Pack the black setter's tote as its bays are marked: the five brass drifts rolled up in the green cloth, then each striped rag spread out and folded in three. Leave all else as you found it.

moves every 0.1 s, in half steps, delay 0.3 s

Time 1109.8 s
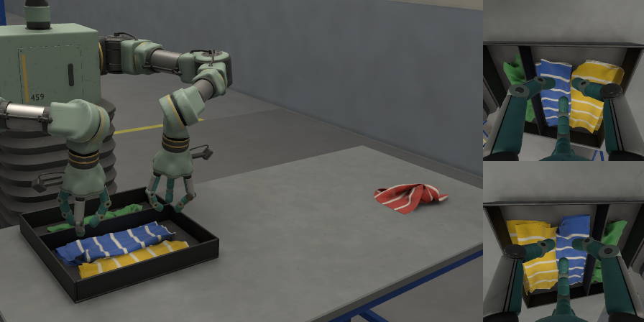C520 R419639520490599513490486598031t500476646i521512647m480512646e355575517 L462639551490599514591515460031t500524647i520489647m480488647e483572612

R495488504495500497500 L498486503495500497500
R498494503
hold
hold
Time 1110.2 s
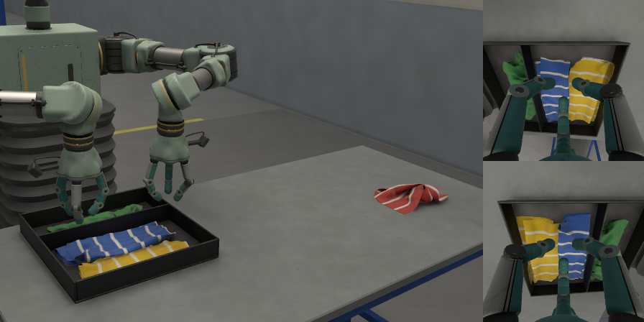C520 R419634521496600505489494599032t500476646i521512647m480512646e350572515 L461634552496600505591506459031t500524647i520489647m479488647e486569616

hold
L498498503
R499498502
R500498500
hold
R500498500
hold
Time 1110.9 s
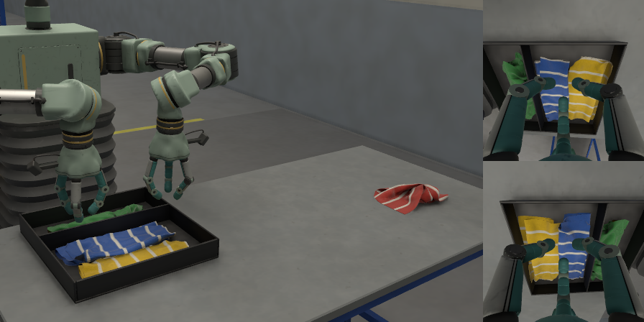C520 R419633521497600504489495599032t500476646i521512647m480512646e350572515 L461633552496600504591505459031t500524647i520489647m479488647e486569616

hold
hold
B500501500
B500505500
B500511501
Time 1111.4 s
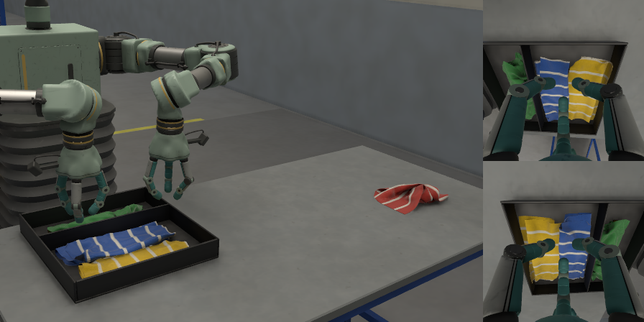C520 R419633521497600504489495599032t500476646i521512647m480512646e350572515 L461633552496600504591505459031t500524647i520489647m479488647e486569616

B499518501
B499523501
B499529502
B499534503
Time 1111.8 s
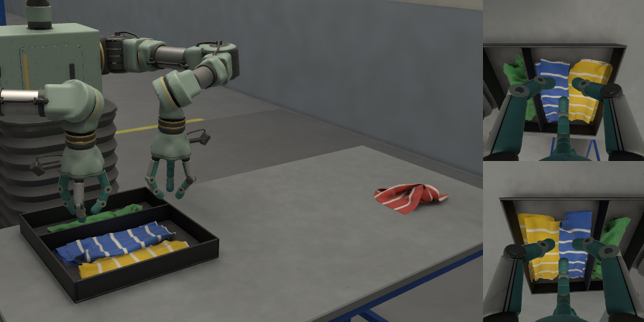C520 R421633522497600505489495599032t500476646i521512647m480512646e352572517 L463633554497600505591505459031t500524647i520489647m479488647e488569618

B499539502
B499544502
B498548503
B498552504
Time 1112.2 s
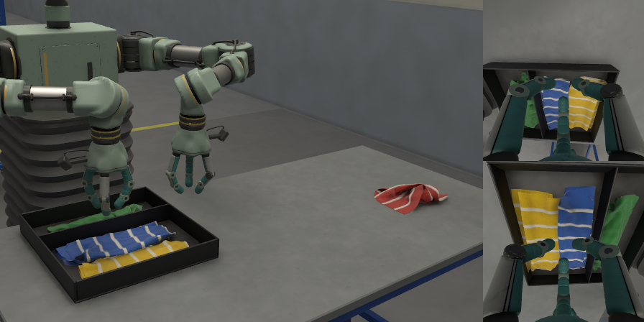C520 R434633533497600504488495599032t500476646i521512647m480512646e366572527 L476633564496600504591505460031t500524647i520489647m479488647e501569629

B498556504
B498560504
B498563504
B498566504
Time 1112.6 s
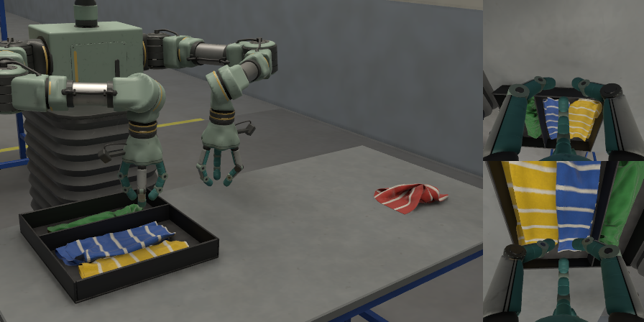C520 R450633545497600504488495599032t500476646i521512647m480512646e379572537 L492633577496600505592505461031t500524647i520489647m479488647e513569640

B497568504
B497569504
B498570504
B498571505
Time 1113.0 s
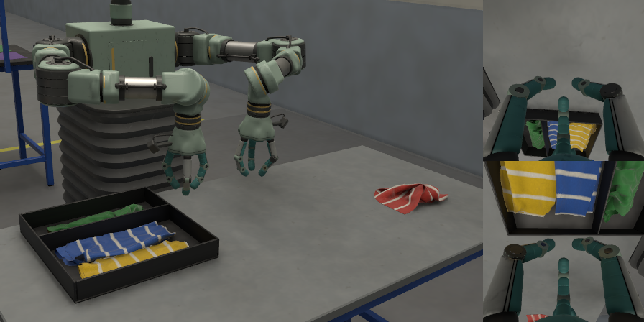C520 R473633564497600504486495599032t500476646i521512647m480512646e402572554 L514633596496600504592505462031t500524647i520489647m479488647e535569659

B497571505
B497571504
B498570504
B498568504
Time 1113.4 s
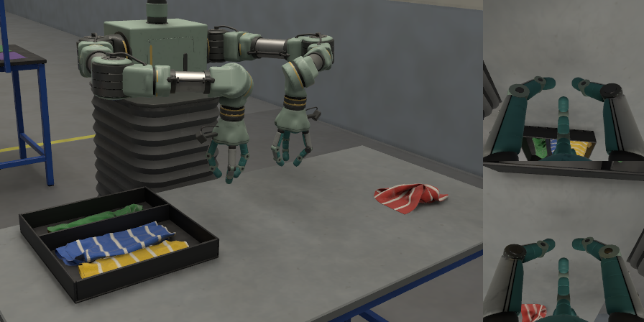C520 R498633584496600504485495599032t500476646i521512647m480512646e427572573 L539633617496600504593505463031t500524647i520489647m479488647e558569680

B497566505
B497565504
B498562504
B498559504
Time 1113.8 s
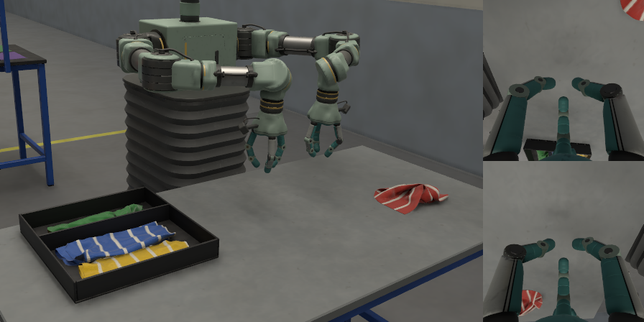C520 R523633605496600504484495599032t500476646i521512647m480512646e451572593 L563633639496600504593505464031t500524647i520489647m479488647e581569701

B498555504
B498551503
B499546502
B499542502
